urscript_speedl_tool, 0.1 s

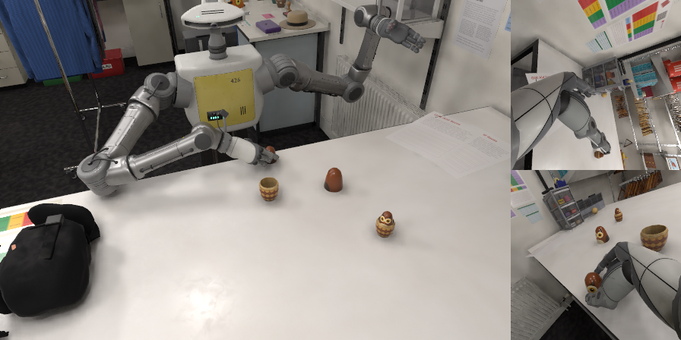R 8 731 1057, 62 57 54, 65 0 -76, 28, tips 14 20 134, 16 81 136, 7 47 80, -11 44 71. L 480 444 1300, -12 -9 -99, -91 -39 15, 104, tips 9 10 133, 25 -112 135, 6 -113 135, -11 -113 131. Base. Camera 1715, -3 60 80, 100 5 0

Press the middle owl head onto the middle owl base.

speedl(in_tool([0.000, 0.000, 0.000, 0.00, 0.00, 0.00]), a=5) # right
rq_move(193) # right
set_thumb([0.000, 0.000, 0.000]) # right
set_index([-0.003, -0.015, 0.004]) # right
set_middle([0.000, 0.000, 0.000]) # right
set_ring([0.000, 0.000, 0.000]) # right
speedl(in_tool([0.000, 0.000, 0.000, 0.00, 0.00, 0.00]), a=5) # left
rq_move(0) # left
set_thumb([0.000, 0.000, 0.000]) # left
set_index([0.000, 0.000, 0.000]) # left
set_middle([0.000, 0.000, 0.000]) # left
set_ring([0.000, 0.000, 0.000]) # left
set_base([0.000, 0.000, 0.00])
